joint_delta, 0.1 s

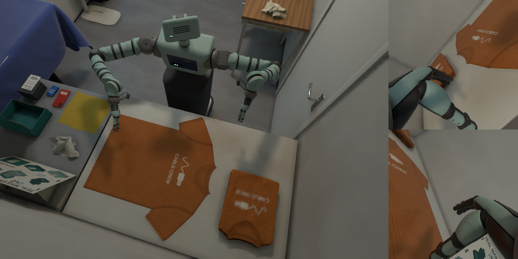R joints 71 78 -46 114 62 -55 49, 627 -225 191, 51 -2 -86, 76 48 43, 81, tips 13 -10 103, 18 89 104, 3 90 105. L joints -19 81 65 129 122 -103 60, 372 422 218, 0 0 -100, -100 0 0, 81, tips 13 10 103, 18 -89 104, 3 -89 105. Torso joints 157. Base. Camera 1035 333 1315, -40 -11 -91, -28 96 1

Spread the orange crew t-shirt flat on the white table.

R502539510500655358613500t500500500i500500500m500500500 L499502507499506496502500 T498 B500500500
